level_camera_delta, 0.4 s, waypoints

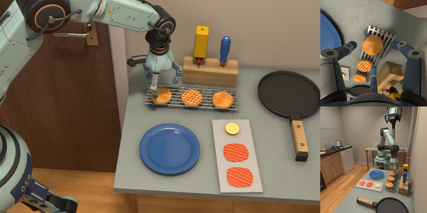R 1 948 903, 1 100 0, 27 -1 96, 87, tips 0 -52 147, 44 26 146, -44 26 146. Base. Camera 1039, 0 76 65, 100 0 0

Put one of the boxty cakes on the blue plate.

R505544497500500500491t500504500i495497500m505497500
